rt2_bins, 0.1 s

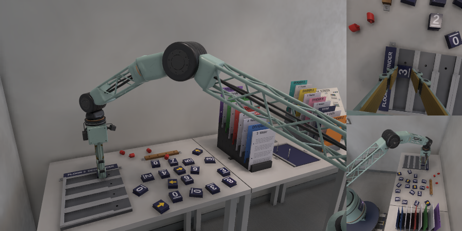R 955 430 45, 0 -1 -100, -96 26 0, 49. Base. Camera -17 749 639, 75 -58 -31, -61 -79 0

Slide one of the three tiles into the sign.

0 128 128 128 128 128 128 198 128 128 128
